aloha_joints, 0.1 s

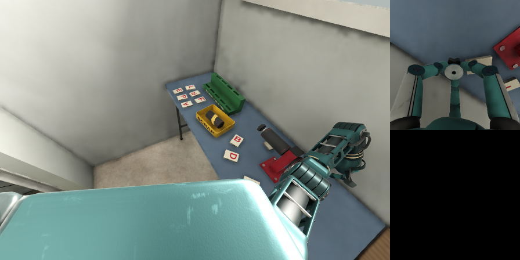R joints -32 61 44 -40 -96 -98, 625 257 70, 7 4 -100, -56 83 0, 27, tips 0 -24 151, 18 11 151, -18 10 151. Torso joints 565. Base. Head 86 52. Camera 35 75 653, 4 61 -79, 100 -7 0
[-0.557, 1.070, 0.761, -0.702, -1.684, -1.718, 0.19, 0.000, -0.024, 0.151, 0.018, 0.011, 0.151, -0.018, 0.010, 0.151, 0.565, 0.000, 0.000, 0.000, 1.501, 0.907]

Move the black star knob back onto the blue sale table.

[-0.550, 1.044, 0.955, -0.593, -1.777, -1.748, 0.08, 0.000, -0.016, 0.149, 0.010, 0.007, 0.148, -0.009, 0.004, 0.147, 0.565, 0.000, 0.000, 0.000, 1.499, 0.907]
